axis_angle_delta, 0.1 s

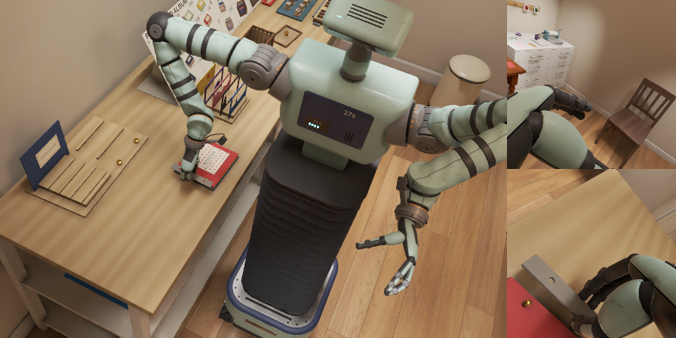R 155 -373 54, -21 -1 -98, 98 -6 -21, 16, tips 12 25 104, 20 53 105, 5 53 105. L 498 206 498, 68 -58 -44, -61 -78 9, 81, tips 13 10 103, 18 -89 104, 3 -89 105. Base. Camera 1059 99 1322, -62 -18 -76, -41 90 11

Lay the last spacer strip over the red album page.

right position: -1.6 0.2 -0.4; rotation: -0.99 -0.14 0.00 2.5; gripper: 0.1; thumb: 0.1 0.8 -0.2; index: -0.1 -0.4 -0.1; middle: 0.0 -0.4 -0.1
left position: 0.0 0.0 0.0
base: 0.0 0.0 0.0
